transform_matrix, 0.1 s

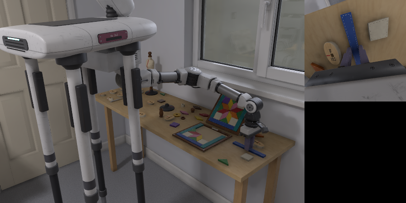R 548 -509 19, 0 1 -100, -98 21 1, 23. Base. Camera -643 -947 741, 69 62 -36, 66 -75 -4
matrix: -0.206 -0.979 -0.004 0.548 -0.979 0.206 0.012 -0.509 -0.011 0.006 -1.000 0.019; gripper: 0.023
base: 0.000 0.000 0.000

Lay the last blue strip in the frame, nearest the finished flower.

matrix: -0.206 -0.979 -0.004 0.549 -0.979 0.206 0.011 -0.507 -0.010 0.006 -1.000 0.036; gripper: 0.019
